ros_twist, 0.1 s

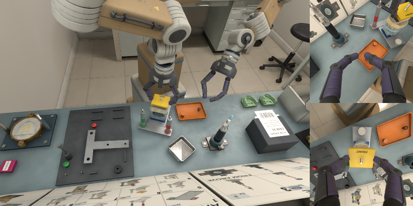R 306 -152 116, 0 0 -100, 66 75 0, 56, tips 0 -37 146, 0 36 146. L 360 32 103, 32 -59 -74, -88 -48 0, 12, tips 0 15 146, 0 -14 147. Base. Camera 677 -377 630, -55 30 -78, 44 90 4

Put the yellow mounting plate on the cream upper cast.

right_twist: {linear: {x: -0.008, y: -0.002, z: -0.024}, angular: {x: 0.00, y: 0.00, z: -0.04}}
right_gripper: {position: 0.042}
right_thumb: {thumb_x: 0.000, thumb_y: 0.000, thumb_z: 0.000}
right_index: {index_x: 0.000, index_y: 0.000, index_z: 0.000}
left_twist: {linear: {x: 0.000, y: 0.000, z: 0.000}, angular: {x: 0.00, y: 0.00, z: 0.00}}
left_gripper: {position: 0.012}
left_thumb: {thumb_x: 0.000, thumb_y: 0.000, thumb_z: 0.000}
left_index: {index_x: 0.000, index_y: 0.000, index_z: 0.000}
cmd_vel: {linear: {x: 0.000, y: 0.000}, angular: {z: 0.00}}
